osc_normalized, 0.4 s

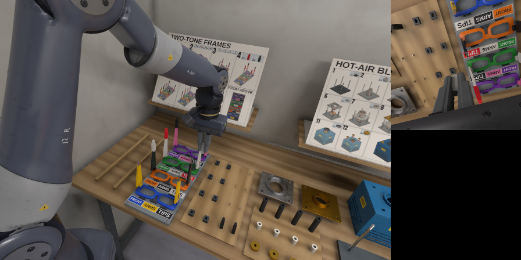R 331 -366 172, 1 -1 -100, 56 83 0, 9. Camera -154 -221 568, 81 -19 -55, -18 -98 8

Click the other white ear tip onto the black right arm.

[-0.022, 0.206, -0.034, 0.000, 0.000, 0.000, 1.00]
